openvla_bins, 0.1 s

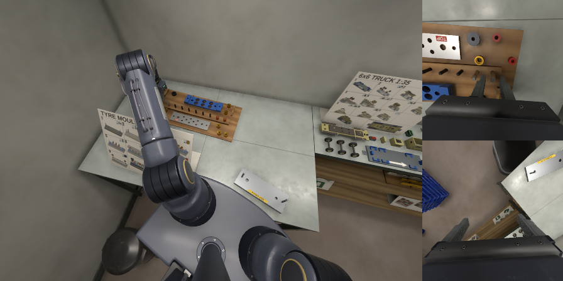R 558 210 360, 1 47 88, -62 -69 37, 110. L -298 -249 954, 0 48 88, -94 -30 16, 30. Base. Head 35 61. Camera 1575, 0 -48 -88

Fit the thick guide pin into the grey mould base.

128 128 128 128 128 128 255 128 129 131 127 129 129 70 128 128 128 128 128
